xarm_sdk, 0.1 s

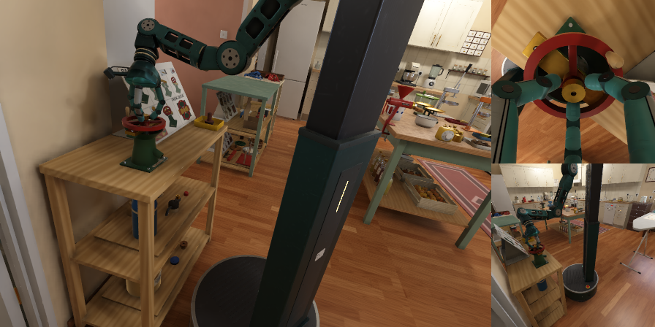R 384 296 168, 1 0 -100, 74 -67 0, 34, tips 0 -26 152, 22 13 152, -22 13 152. Base. Camera -400 632 438, 62 -66 -43, -67 -73 15
arm.set_servo_cartesian([383.6, 296.4, 168.0, 179.7, -0.2, 48.1])
arm.set_gripper_position(195)
arm.move_thumb(0.0, -25.7, 152.1)
arm.move_index(21.7, 12.5, 152.2)
arm.move_middle(-21.8, 12.6, 152.3)
base.move(0.0, 0.0, 0.0)

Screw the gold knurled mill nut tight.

arm.set_servo_cartesian([383.4, 295.9, 165.4, 179.8, 0.0, 49.6])
arm.set_gripper_position(135)
arm.move_thumb(0.0, -18.5, 152.3)
arm.move_index(17.7, 10.5, 152.2)
arm.move_middle(-17.6, 10.0, 152.6)
base.move(0.1, 0.0, 0.0)
